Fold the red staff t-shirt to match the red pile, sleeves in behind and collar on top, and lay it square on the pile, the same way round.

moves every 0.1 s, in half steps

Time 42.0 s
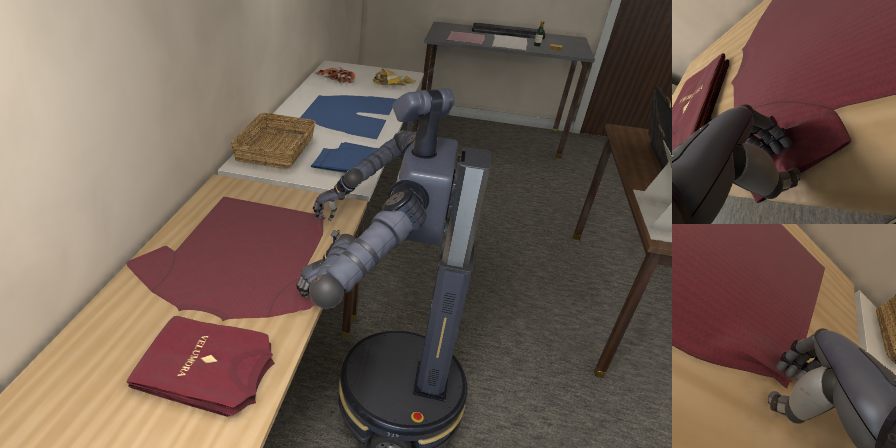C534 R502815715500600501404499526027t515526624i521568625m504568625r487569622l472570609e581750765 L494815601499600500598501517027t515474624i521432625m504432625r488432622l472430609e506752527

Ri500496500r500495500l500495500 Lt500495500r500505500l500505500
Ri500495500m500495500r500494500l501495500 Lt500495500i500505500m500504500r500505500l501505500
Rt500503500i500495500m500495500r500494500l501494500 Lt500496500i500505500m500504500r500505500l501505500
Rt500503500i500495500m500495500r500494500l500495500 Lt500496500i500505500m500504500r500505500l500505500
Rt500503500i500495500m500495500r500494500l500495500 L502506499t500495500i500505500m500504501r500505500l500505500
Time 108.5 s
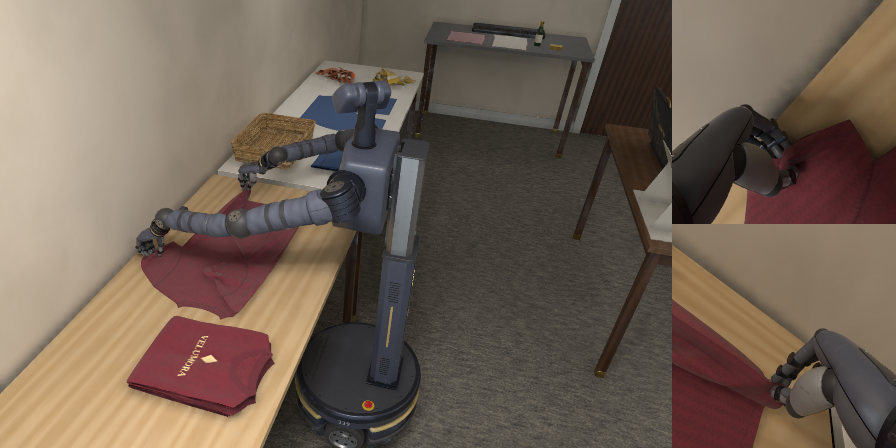C534 R416797740478597506406478526000t515534624i521549625m507549626r488547621l472549609e519755772 L347815646500600500586500449018t514471624i521438625m504440626r487436621l472436609e437748600

L505516495t501496500i500505500m500505500r500504500l500505500
L505516495t501495500i500505500m500505500r500504500l500505500
L505514495i500505500m500505500r500504500l500505500
Lt500496500i500505500m500506500r500505500l501505500
Lt500495500i500506500m500506500r500505500l501505500
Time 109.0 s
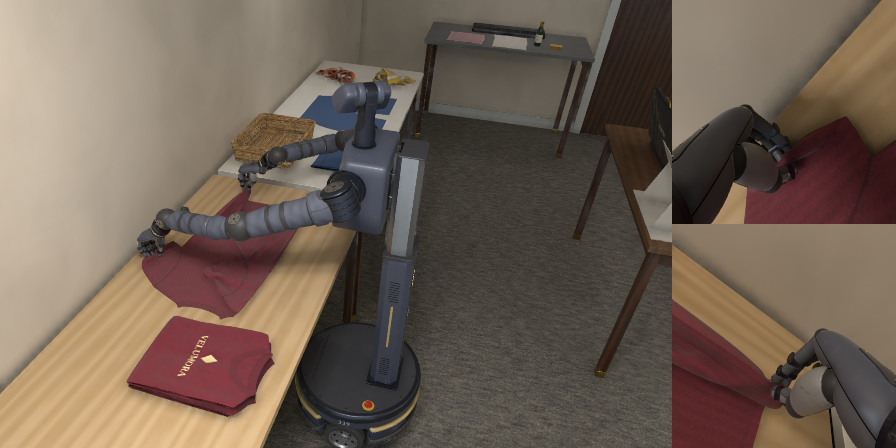C534 R416797740478597506406478526000t515534624i521549625m507549626r488547621l472549609e519755772 L348815645500600500586500449006t515467624i521445626m504447626r487443621l472444609e437749597

Lt500495500i500506499m500506499r500505500l500505500
L499516498t501500500i500506499m500506499r500505500l500505500
Lt501492498m500503499r500508500l500505500
Lt502478492i499510496m500506497
L501516498t504466485i498516492m501508495
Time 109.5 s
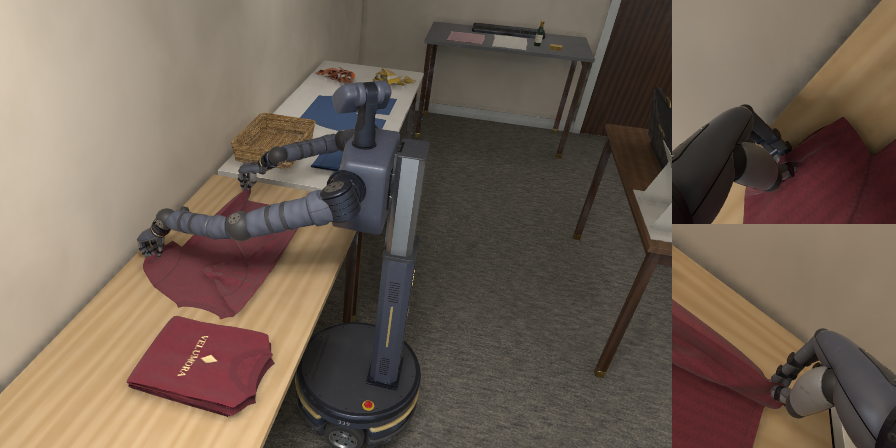C534 R416797740478597506406478526000t515534624i521549625m507549626r488547621l472549609e519755772 L348815645500600500586500449000t515465624i521451625m504452625r487452622l472451609e437749597

Lt505464482i498518491m501510494
hold
Lt504465483
hold
L498502501
L500492500502498501500
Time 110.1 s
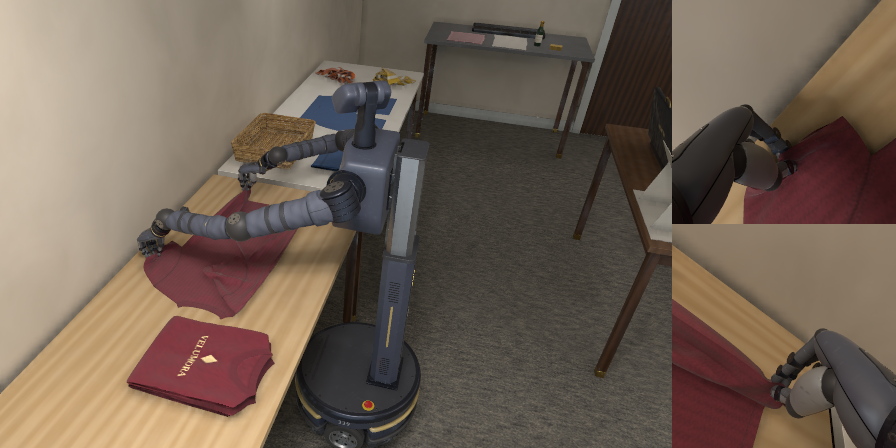C534 R416797740478597506406478526000t515534624i521549625m507549626r488547621l472549609e519755772 L348815645500600499586499449000t516464624i521450625m508451626r487453621l472452609e437749597

L503478497503496503500
L509462494504494505500
L511450495504494505500
L515452496504494505500
L517452495504494505500
